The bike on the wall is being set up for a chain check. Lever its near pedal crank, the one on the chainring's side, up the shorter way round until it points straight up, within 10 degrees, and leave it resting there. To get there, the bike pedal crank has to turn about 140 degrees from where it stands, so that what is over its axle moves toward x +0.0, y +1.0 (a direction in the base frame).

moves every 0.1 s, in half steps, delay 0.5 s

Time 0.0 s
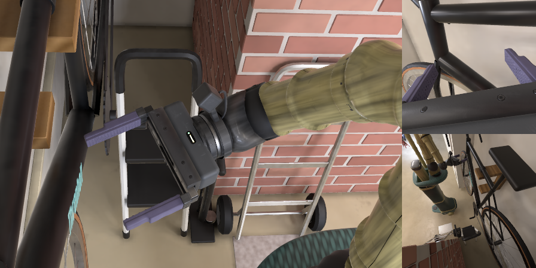C556 R485633320413507451451485586110e566569309

hold
R510502506503502496500
R522504515507504492500
R536512528511506487500
R547526543514510481500
R547542559517512477500
R542558571519514476500
R534570577520514478500
R525576578520514478500
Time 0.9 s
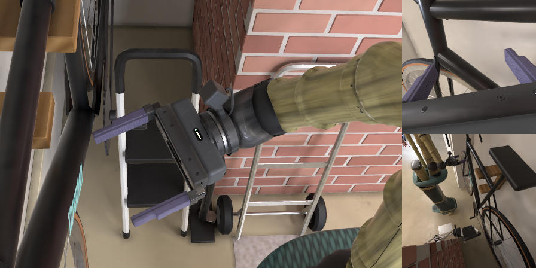C556 R489634322412512453452484586110e568569307

R518580577517514481500
R512582574516514484500
R507582574515514485500
R503582571514514488500
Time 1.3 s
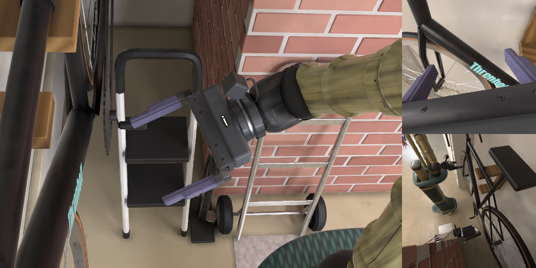C556 R499645336412532465457480588110e570568306

R501582571515514489500
R498582570514514492460
R496584566514514492460
R494584567515516494462e472546580
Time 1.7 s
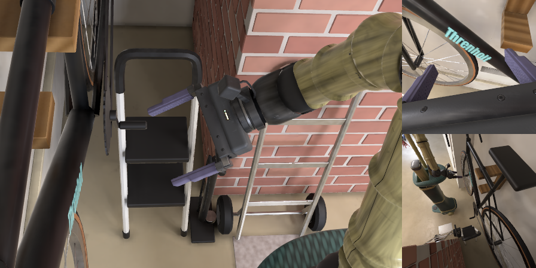C556 R502663353414547479464474589110e565571320

R492582567513516495500
R492582567514514497500
R491582565516514496500
R488584564516516496500
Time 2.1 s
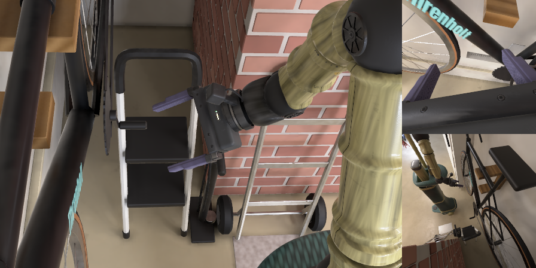C556 R502681369416554493471467590091e558577338

R487584562516516496500
R489584561518516495500
R489580559518516495500
R489572554516514496500
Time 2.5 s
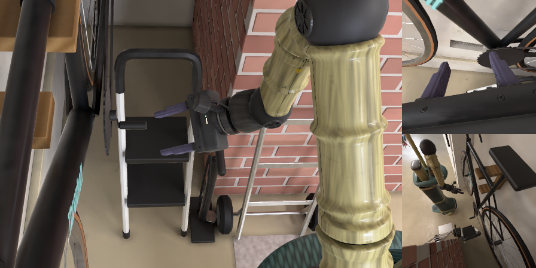C556 R500700384418557508479458588064e551589356

R491562546513512495500
R494554538510510494500
R493542529509508495500
R496530521507508496500
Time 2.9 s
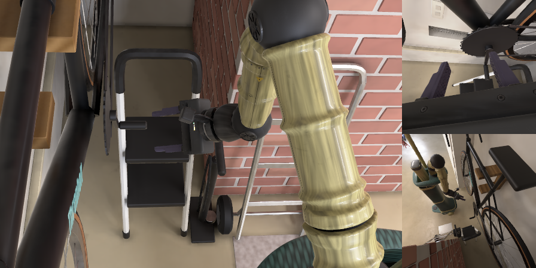C556 R497719398422558524488448584064e541606369

R498518513
R500506504502502499500
hold
hold
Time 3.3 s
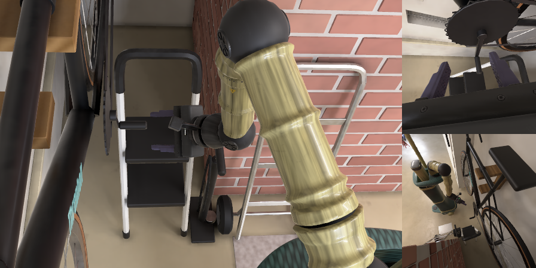C556 R496733407427559536492441580064e533620376

R499502503
R497514511
R494528522499502498500
R489544534500502496500e495540516
